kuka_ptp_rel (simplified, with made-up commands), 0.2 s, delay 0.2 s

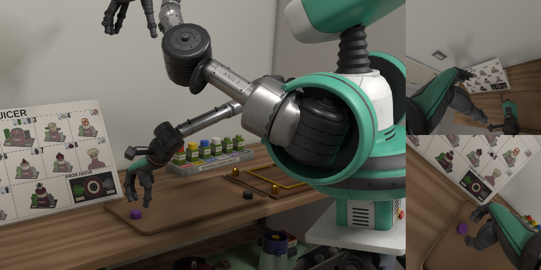R joints 87 16 -99 83 44 -79 97, 573 -9 52, -1 -1 -100, 94 -34 -1, 42, tips 15 18 124, 24 75 126, 6 75 125, -10 41 65, -21 39 59. L joints 114 -1 -52 52 50 -104 40, 597 -12 493, 0 0 -100, -100 0 0, 96, tips 15 12 123, 21 -106 124, 4 -106 125, -13 -107 122, -28 -104 102. Torso joints 245. Base. Camera -231 1146 637, 45 -85 -27, -87 -48 4

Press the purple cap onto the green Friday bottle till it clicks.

R: PTP_REL {A1 -0.03, A2 -0.24, A3 0.02, A4 -0.33, A5 0.01, A6 0.03, A7 -0.08}
R: GRIP(41.9)
L: PTP_REL {A1 -0.04, A2 0.10, A3 0.03, A4 0.10, A5 0.02, A6 -0.01, A7 -0.01}
